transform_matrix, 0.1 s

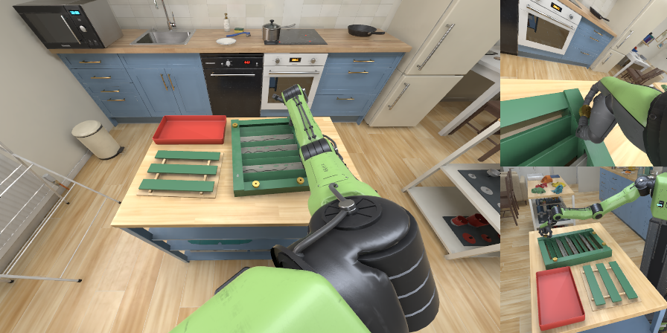R 552 -625 53, 0 0 -100, 20 -98 0, 9, tips 16 31 106, 20 65 108, 6 44 72, -10 41 65. Base. Head -35 52. Camera 112 -43 585, 51 -35 -79, -57 -82 0
matrix: 0.979 0.203 -0.002 0.552 0.203 -0.979 0.001 -0.625 -0.002 -0.002 -1.000 0.053; gripper: 0.009; thumb: 0.016 0.031 0.106; index: 0.020 0.065 0.108; middle: 0.006 0.044 0.072; ring: -0.010 0.041 0.065
base: 0.000 0.000 0.000
head: -0.609 0.906

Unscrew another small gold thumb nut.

matrix: 0.979 0.204 -0.002 0.552 0.204 -0.979 0.002 -0.625 -0.002 -0.002 -1.000 0.052; gripper: 0.000; thumb: 0.010 0.038 0.104; index: 0.024 0.058 0.106; middle: 0.006 0.044 0.071; ring: -0.010 0.041 0.064
head: -0.608 0.906
